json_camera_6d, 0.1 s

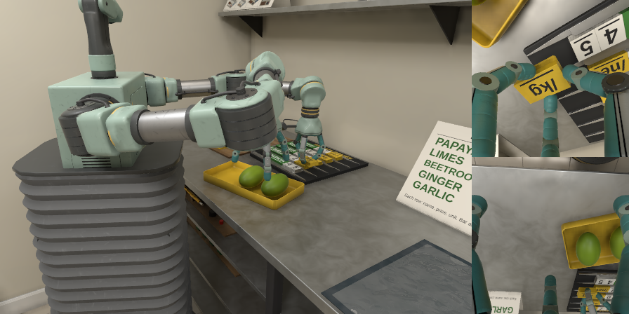R 71 15 897, 0 93 36, -7 -36 93, 142, tips 0 -82 147, 71 41 147, -71 41 147. L 249 2 1197, -1 94 35, -53 -30 79, 36, tips 0 24 146, 24 -14 146, -23 -13 146. Base. Camera 523, 0 -93 -36
{"right": {"position": [0.071, 0.015, 0.897], "rotation": [-0.998, 0.025, -0.061, -0.066, -0.357, 0.932], "gripper": 0.142, "thumb": [0.000, -0.082, 0.147], "index": [0.071, 0.041, 0.147], "middle": [-0.071, 0.041, 0.147]}, "left": {"position": [0.249, 0.002, 1.197], "rotation": [-0.850, 0.181, -0.494, -0.526, -0.303, 0.794], "gripper": 0.036, "thumb": [0.000, 0.024, 0.146], "index": [0.024, -0.014, 0.146], "middle": [-0.023, -0.013, 0.146]}, "base": [0.000, 0.000, 0.000]}

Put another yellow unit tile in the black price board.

{"right": {"position": [0.072, 0.016, 0.897], "rotation": [-0.998, 0.025, -0.061, -0.066, -0.358, 0.931], "gripper": 0.142, "thumb": [0.000, -0.082, 0.147], "index": [0.071, 0.041, 0.147], "middle": [-0.071, 0.041, 0.147]}, "left": {"position": [0.275, 0.029, 1.165], "rotation": [-0.855, 0.190, -0.483, -0.519, -0.307, 0.798], "gripper": 0.022, "thumb": [0.000, 0.017, 0.143], "index": [0.012, -0.008, 0.142], "middle": [-0.012, -0.008, 0.142]}, "base": [0.000, 0.000, 0.001]}
